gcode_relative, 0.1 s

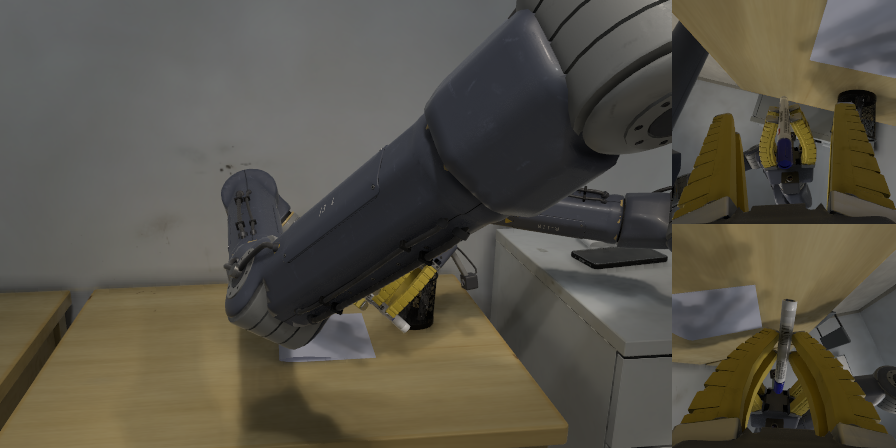R 609 148 843, -9 72 -68, -93 18 32, 13. L 620 172 859, -35 -67 -65, 93 -17 -33, 110. Camera -273 536 1275, 90 -32 -29, -34 -94 0

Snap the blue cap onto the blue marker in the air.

T1 G91 G1 X0.0 Y0.0 Z0.0 A0.0 B0.0 C0.0 S2.1
T2 G91 G1 X-5.0 Y-7.9 Z-8.0
